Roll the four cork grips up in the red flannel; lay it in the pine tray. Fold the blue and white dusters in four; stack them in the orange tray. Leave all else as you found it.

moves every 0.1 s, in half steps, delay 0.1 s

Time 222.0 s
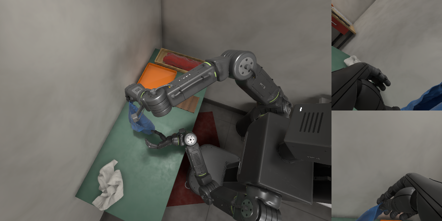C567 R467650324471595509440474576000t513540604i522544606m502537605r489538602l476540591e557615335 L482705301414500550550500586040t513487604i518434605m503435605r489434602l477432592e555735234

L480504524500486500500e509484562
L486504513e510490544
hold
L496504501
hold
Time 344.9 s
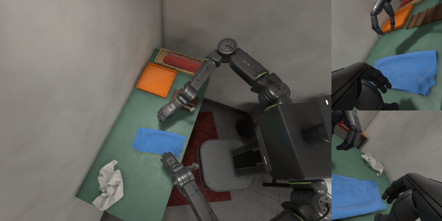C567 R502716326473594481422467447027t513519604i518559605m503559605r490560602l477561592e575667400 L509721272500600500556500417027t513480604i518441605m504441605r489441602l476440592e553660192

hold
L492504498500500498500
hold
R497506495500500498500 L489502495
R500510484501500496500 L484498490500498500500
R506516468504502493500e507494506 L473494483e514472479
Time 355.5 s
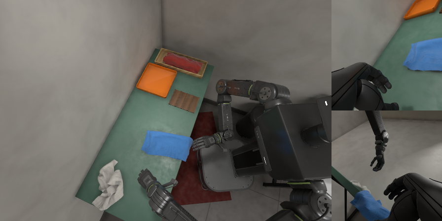C567 R547745292418551473452414483049t513508604i518570605m503570605r489571602l477572591e589720379 L484711253500600500569500427027t513480604i518441605m504441605r489441602l476440592e552661193

R497510497493502519500e537518493
R497512497492502525500r500504500e544526488
R495514497491504529500e546528482
R494516499490504531500l500501500e546528480
R492516498490504531500e545528476
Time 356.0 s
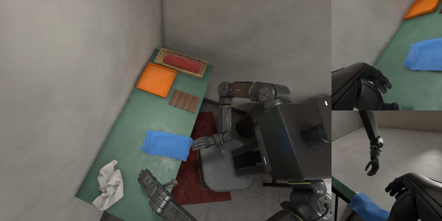C567 R546746291411536472465407489066t513500604i518578605m503579605r489579602l477578590e593724376 L484711253500600500569500427027t513480604i518441605m504441605r489441602l476440592e552661193

R494516499490504531500l500502500e543526476
R494516499492504531500e540526473
R492514498492504531500e545526470
R488514497493504527500e545524470
R482512498493504521500e542520473
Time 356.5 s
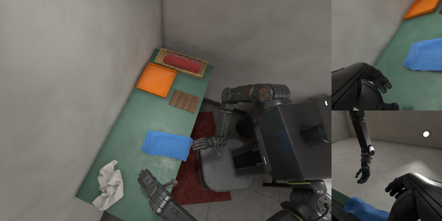C567 R544747291405514474487401496066t513500604i518579605m503579605r489579602l477578590e599730369 L484711253500600500569500427027t513480604i518441605m504441605r489441602l476440592e552661193

R474510496497502514500e530514479
R466508496498502508500e522510487
R462508495e515506491
R460508496500502502500e512506493
R460508494500502502500e510504492
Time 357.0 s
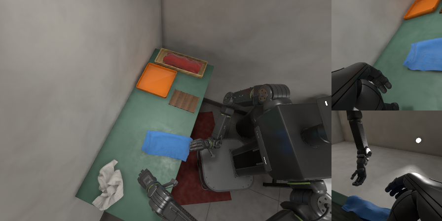C567 R539748291403505475495400498066t513500604i518579605m503579605r489579602l477578591e603734362 L484711253500600500569500427027t513480604i518441605m504441605r489441602l476440592e552661193

R462506495e510504492
R466506496500502502500e514504495
R474506498e517504498
R484506498e519502505
hold
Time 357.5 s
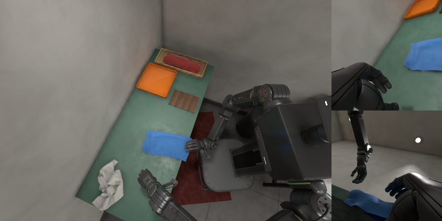C567 R532748290403503476497400499066t513500604i518579605m503579605r489579602l477578591e602735358 L484711253500600500569500427027t513480604i518441605m504441605r489441602l476440592e552661193

R496506499
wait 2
R494506499
R492504500e524500510
R485504501e527502509
R483504502e527502507
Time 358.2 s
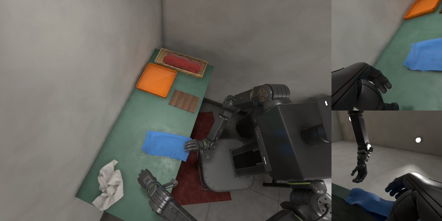C567 R531748290403503476497400499066t513500604i518579605m503579605r489579602l477578591e602735357 L484711253500600500569500427027t513480604i518441605m504441605r489441602l476440592e552661193

R485504502e527502509
R489502501e529500509
R496498499e534500511
R502496499e536500511
R509496496e538500513
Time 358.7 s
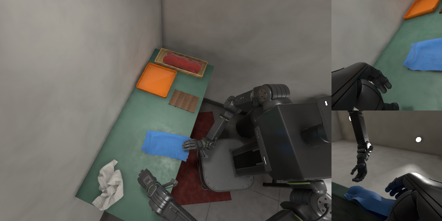C567 R529747290403503476497400499066t513500604i518579605m503579605r489579602l477578591e604736356 L484711253500600500569500427027t513480604i518441605m504441605r489441602l476440592e552661193

R511500497
R514500495
R514500495
R516498496
R513498497
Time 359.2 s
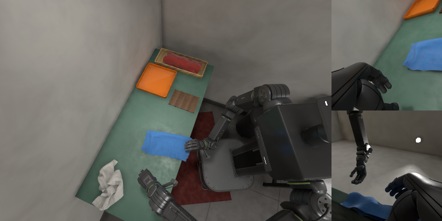C567 R532746290403504476497400499066t513500604i518579605m503579605r489579602l477578591e607736356 L484711253500600501569500427027t513480604i518441605m504441605r489441602l476440592e552661193

R513496497
R511496497
R511494497
R509494498
R507496498
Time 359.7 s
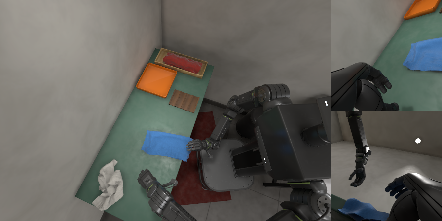C567 R535744289403504476497400499066t513500604i518579605m503579605r489579602l477578591e609736358 L484711253500600501569500427027t513480604i518441605m504441605r489441602l476440592e552661193

R502498499
R500500498
hold
hold
hold
Rt500506500i500495500m500495500r500494500l500495501
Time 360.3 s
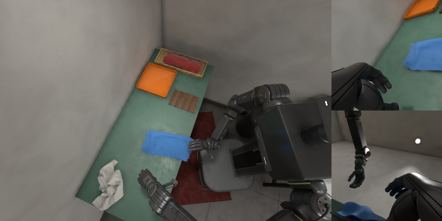C567 R536743289403503476497400499066t513500604i518579605m503579605r489579602l477578591e610736358 L484711253500600500569500427027t513480604i518441605m504441605r489441602l476440592e552661193

hold
Rt500505500i500495500m500495500r500495500l500495501
Rt500505500i500495500m500495500r500495500l499498499
Rt500505500i500495500m500495500r500495500
Rt500505500i500495500m500495500r500495500
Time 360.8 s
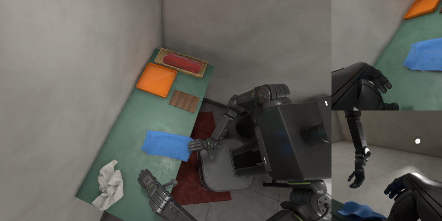C567 R536743289403503476497400499052t513507604i518571605m503572605r489571602l478569593e610736358 L484711253500600500569500427027t513480604i518441605m504441605r489441602l476440592e552661193

Rt500505500i500495500m500495500r500495500l500497499
Rt500505500i500495500m500495500r500495500l500495500
Rt500504500i500495500m500495500r500495500l500494500
Rt500504500i500495500m500495500r500495500l500494500
Rt500504500i500495500m500495500r500495500l500495500
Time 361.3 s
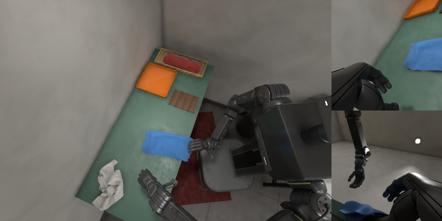C567 R536743289403503476497400499037t513514604i518563605m503564605r490563602l477564592e610736358 L484711253500600500569500427027t513480604i518441605m504441605r489441602l476440592e552661193

Rt500504500i500495500m500495500r500495500l500495500
Rt500504500i500495500m500495500r500495500l500495500
Rt500504500i500495500m500495500r500495500l500495500
Rt500504500i500495500m500495500r500495500l500495500
Rt500504500i500495500m500495500r500495500l500495500
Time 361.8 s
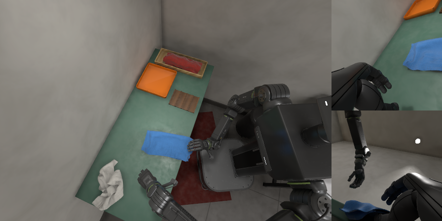C567 R536743289403503476497400499023t513520604i518555605m503556605r490555602l477556592e610736358 L484711253500600500569500427027t513480604i518441605m504441605r489441602l476440592e552661193

Rt500505500i500495500m500495500r500495500l500495500
Rt500505500i500495500m500495500r500495500l500495500
Rt500505500i500495500m500495500r500495500l500495500
Rt500505500i500495500m500495500r500495500l500495500
Rt500505500i500494500m500495500r500495500l500495500
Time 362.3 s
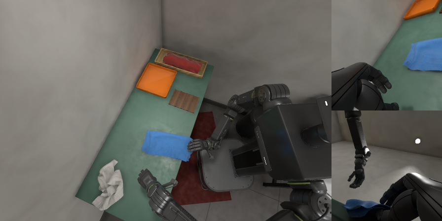C567 R536743289403503476497400499009t513527605i518548606m503548605r490548602l477548592e610736358 L484711253500600500569500427027t513480604i518441605m504441605r489441602l476440592e552661193

Rt500505500i500494500m500495500r500495500l500495500
Rt500505500i500494499m500494500r500495500l500495500
Rt500505500i500494498m500494500r500495500l500496500
Rt500507499r500496500
Rt500507498m500497498
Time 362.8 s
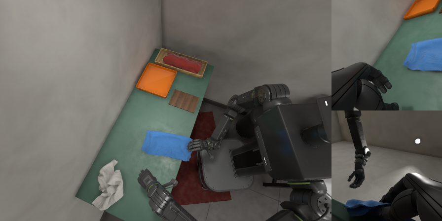C567 R536743289403503476497400499000t513530606i518542605m503542607r489540602l477541592e610736358 L484711253500600500569500427027t513480604i518441605m504441605r489441602l476440592e552661193

Rt501516494i499491496m501494496
Rt502523490i498487494m501492495
R498506500t502525490i498486494
hold
R498508500t502524490m501492496
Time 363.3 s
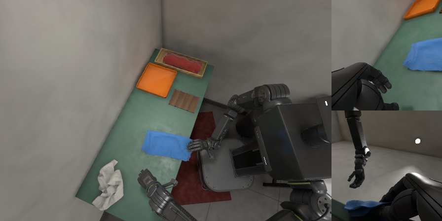C567 R536743289403503476497400499000t513531605i517542605m503541606r489538602l477540592e610736358 L484711253500600500569500427027t513480604i518441605m504441605r489441602l476440592e552661193

Ri500486494
R499508498
R500508498
hold
R500508500
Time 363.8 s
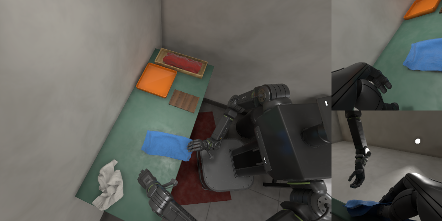C567 R536743289403503476497400499000t513531605i518541605m504542606r489538602l477540592e610736358 L484711253500600500569500427027t513480604i518441605m504441605r489441602l476440592e552661193

R498508500
R498508500
R498508500
hold
R498508500
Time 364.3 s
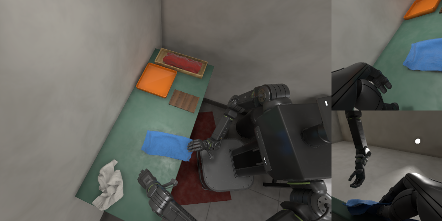C567 R537744289403503476497400499000t513531605i518541605m504542606r489538602l477540592e610736358 L484711253500600500569500427027t513480604i518441605m504441605r489441602l476440592e552661193

R498508500
R498508500
R500508500
hold
R500508500
R498508500
hold
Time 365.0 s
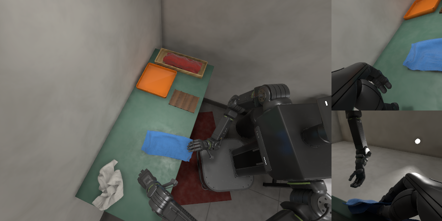C567 R537744289403503476497400499000t513531605i518541605m504542607r489538602l477540592e610736358 L484711253500600500569500427027t513480604i518441605m504441605r489441602l476440592e552661193

R498508500
hold
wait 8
R494498499498500493500
R492488500497500487500
R489476501494500476500
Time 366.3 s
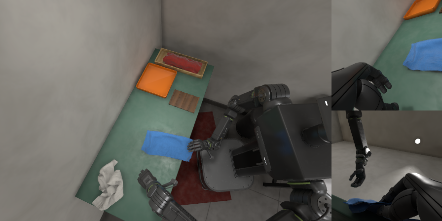C567 R537745289403504476496400499000t513531605i518541605m504542607r489539603l477540592e610736358 L484711253500600501569500427027t513480604i518441605m504441605r489441602l476440592e552661193

R487466501492500467500
R485460501491500463500
R485456502491500461500
R481456503491500463500
R478458505493500463500 L488502499
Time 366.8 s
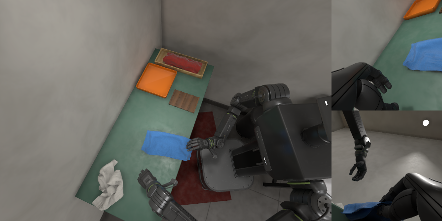C567 R535738289406524476475403504000t513531605i518541605m504541606r489538602l477540592e615735361 L484711253500600501569500427027t513480604i518441605m504441605r489441602l476440592e552661193

R472460505492500465500
R469462507494500466500e547500487
R466464506492500467500
R466464506492500467500
R464464505491500469500
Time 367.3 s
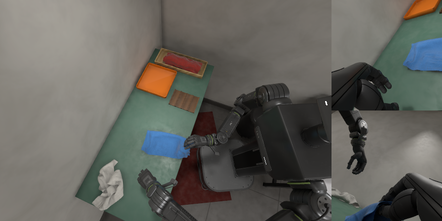C567 R530730291415546474451413509000t513531605i518542605m504541606r489538602l477540592e621736359 L484711253501600501569500427027t513480604i518441605m504441605r489441602l476440592e552661193

R464466505494500468500
R461470507494500468500
R459474506494498468500
R455478507493498469500
R451482506493498469500
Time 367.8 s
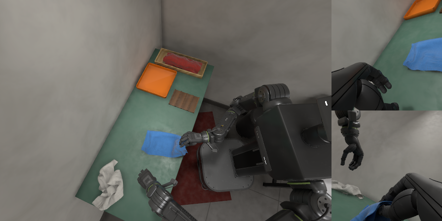C567 R523723292427562471433427514000t513531605i518542605m504541606r489538602l477540592e612737356 L484711253500600500569500427027t513480604i518441605m504441605r489441602l476440592e552661193

R447486507493500469500
R447486507493500469500
R446488509495500470500
R444486509495498470500e440486500
R444492509494498468500e440482500
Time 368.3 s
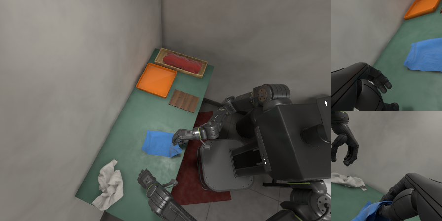C567 R513719294442575468419444517000t513531605i518542605m504541606r489538602l477540592e598735355 L484711253500600500569500427027t513480604i518441605m504441605r489441602l476440592e552661193

R442496510494500468500
R440504510494500466500
R437510511492500465500
R436516511492500465500
R435518513492500465500
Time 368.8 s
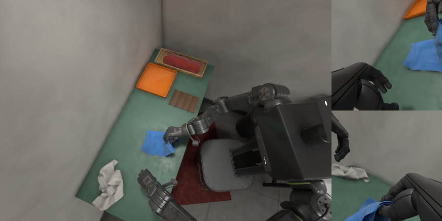C567 R503718296461585464408465519000t513531605i518542605m504541606r489538602l477540592e583731353 L484711253500600500569500427027t513480604i518441605m504441605r489441602l476440592e552661193

R435522513492500465500
R439524512492500465500
R444530511494500468500e461472509
R448534510493500469500e463468524
R448538510495500472500e463464532
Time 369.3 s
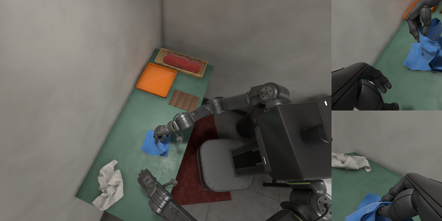C567 R491722298483589459402490520000t513531605i518542605m504541606r489538602l477540592e571725349 L484711253500600500569500427027t513480604i518441605m504441605r489441602l476440592e552661193

R450538510493500471500e466464531
R454534509494500476500e473468526
R463526507495500480500e482476522
Re495488519
R485510502
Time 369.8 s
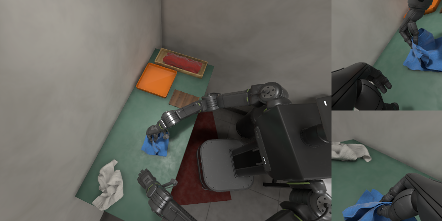C567 R483729300500589455402509519000t513531605i518542605m504541606r489538602l477540592e562716352 L483711253500600500569500427027t513480604i518441605m504441605r489441602l476440592e552661193

R492506500500500498500
hold
hold
hold
hold
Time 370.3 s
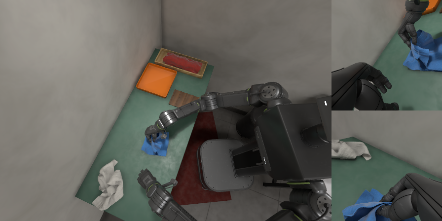C567 R482730300502589455403512519000t513531605i518542605m504541606r489538602l477540592e561715352 L484711253500600500569500427027t513480604i518441605m504441605r489441602l476440592e552661193

hold
R491504502
R489504501
hold
hold
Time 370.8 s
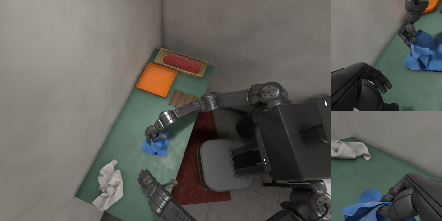C567 R482730300502589455403512519000t513531605i518542605m504541606r489538602l477540592e561715352 L484711253500600500569500427027t513480604i518441605m504441605r489441602l476440592e552661193

hold
hold
R492506500499500496500
R488508499496500491500e503494523
R484512500494502484500e493482527
R479514501493502478500e487472530
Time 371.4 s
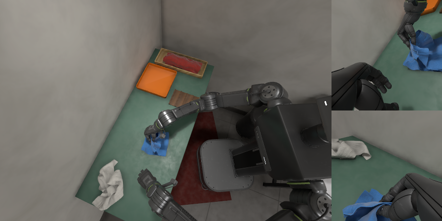C567 R481730300504589454403514519000t513531605i518542605m504541606r489538602l477540592e560714352 L484711253500600500569500427027t513480604i518441605m504441605r489441602l476440592e552661193

R478518505492502473500e483468527
R476518504492500473500e481466526
R476518504490500473500e482466524
R474518504490500473500e483466520
R474518504490502473500e483466518
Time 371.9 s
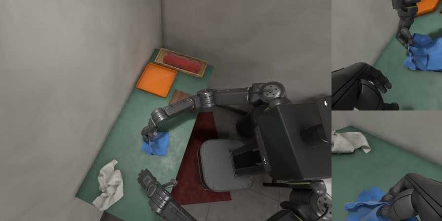C567 R479733301519584449407533519000t513531605i518542605m504541606r489538602l477540592e554706353 L484711253500600500569500427027t513480604i518441605m504441605r489441602l476440592e552661193

R474522506491504471500e484468515
R475528508491504469500e485470513
R474534514491506469500e485470511
R473538518492508467500e486470507
R473542526494512468500e484470504
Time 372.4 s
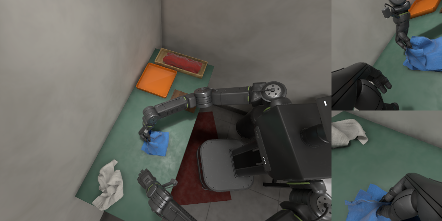C567 R477736301535575444416552517000t513531605i518542605m504541606r489538602l477540592e547698349 L483711253500600500569500427027t513480604i518441605m504441605r489441602l476440592e552661193

R472544530495512470500e491476504
R473542533496514474500e495486511
R475538533
hold
hold
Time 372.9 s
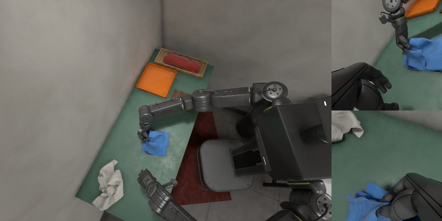C567 R476739302543567440425564516000t513531605i518542605m504541606r489538602l477540592e542690341 L483711253500600500569500427027t513480604i518441605m504441605r489441602l476440592e552661193

hold
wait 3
R477528527
R477526525
R480524524
R480524524
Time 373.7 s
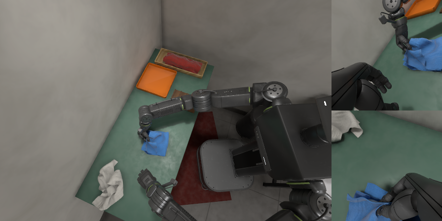C567 R476739302543567440425564517000t513531605i518542605m504541606r489538602l477540592e542689341 L484711253500600500569500427027t513480604i518441605m504441605r489441602l476440592e552661193

hold
hold
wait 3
R477528527t501521491i498489495m500494496r500501500l500501500
Rt500510496i499501500m500503498r500507500l499507501
R474526529t499496499i500511501m500514501r499515501l499514501e512510550
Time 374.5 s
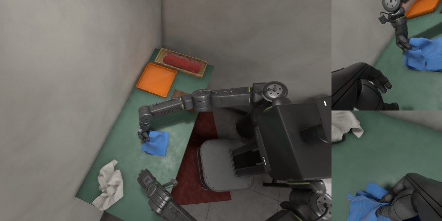C567 R476738301543567440425564517000t514531605i520541605m503541606r489539602l477541592e542690341 L484711253500600500569500427027t513480604i518441605m504441605r489441602l476440592e552661193

R474526529500508492500t499491499i499514501m501512500r500514500l500516500e510504550
R474526531t500487500i499514499m500511500
Rt500492500i499507499r501506499
R471528532501510494500t500498500l501503500
R471526534e512508559
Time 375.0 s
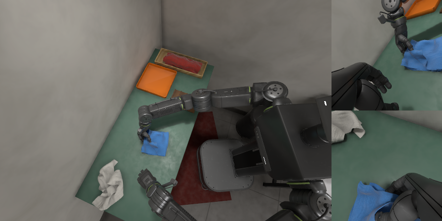C567 R476738301544566440425564516023t513521604i518557605m503556606r490555602l476558592e542688340 L484711253500600500569500427027t513480604i518441605m504441605r489441602l476440592e552661193

R470522538i500499500e512504561
R467518541503510495500e511500563
R464512545505508497500e511498564
R462504546504508501500e509498570 Le517468471
R461498550504508501500e509494572
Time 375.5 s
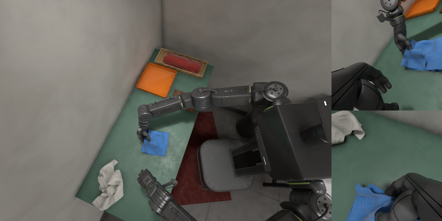C567 R475737302544567441424563515022t513522604i518556605m503557606r490557602l477559592e541686341 L484711253500600500569500427027t513480604i518441605m504441605r489441602l476440592e552661193

R461494550505508503500e512492577 L492502500
R467490543508502508500e515490588
R475484535509496515500
R487476526513490524500
R500468518513484530500
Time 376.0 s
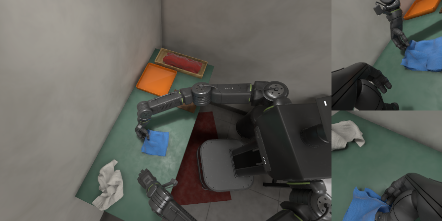C567 R473731306540573445418556514022t513522604i518556605m503557606r490557602l477559592e541684347 L484711253500600500569500427027t513480604i518441605m504441605r489441602l476440592e552660193

R508462510516480535500
R513462507516478535500
R516462504516476537500
R517464506516478535500
R513468507513480532500
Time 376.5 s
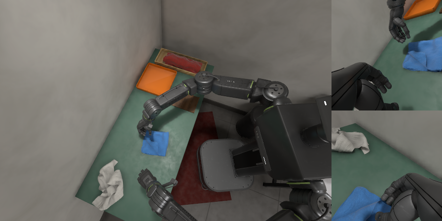C567 R476724309527587459406532507022t513522604i518556605m503557606r490557602l477559592e546683362 L484711253500600500569500427027t513480604i518441605m504441605r489441602l476440592e552660193

R509476506511486523500
R501486502507490514500
hold
R492500498500498502500
hold
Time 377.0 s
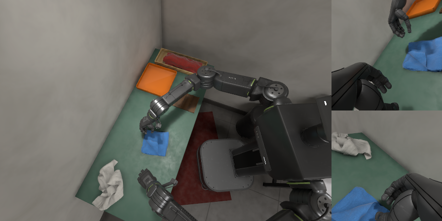C567 R479719310517593467402518501022t513522604i518556605m503557606r490557602l477559592e549682370 L484711253500600500569500427027t513480604i518441605m504441605r489441602l476440592e552660193

R492504500
hold
R496510499504502501500
R503516497509504504500
R512530493517508506500
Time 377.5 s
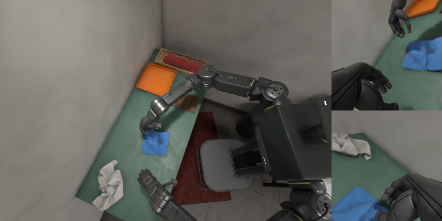C567 R479720310516593467402518501022t513522604i518556605m503557606r490557602l477559592e549682370 L484711253500600500569500427027t513480604i518441605m504441605r489441602l476440592e552660193

R523544489524514512500
R531554489530518513500e516500527
R536558488531518516500
R532556487529516515500
R526552486525514514500e504496509
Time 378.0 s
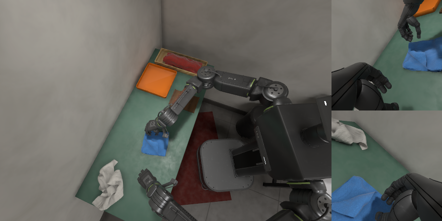C567 R485729309505598483401508514022t513522604i518556605m503557606r490557602l477559592e550684371 L484711253500600500569500427027t513480604i518441605m504441605r489441602l476440592e552660193

R516546485518510511500e501490506
R507542487511506505500
R503538488506502499500
R498536491
R497532489502500499500
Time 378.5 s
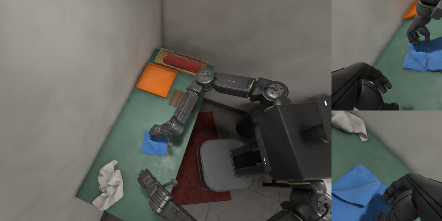C567 R489737307499600494402500520022t513522604i518556605m503557606r490557602l477559592e549685368 L484711253500600500569500427027t513480604i518441605m504441605r489441602l476440592e552660193

R491528487
R485520484
R480514483
R476508482
R474506481
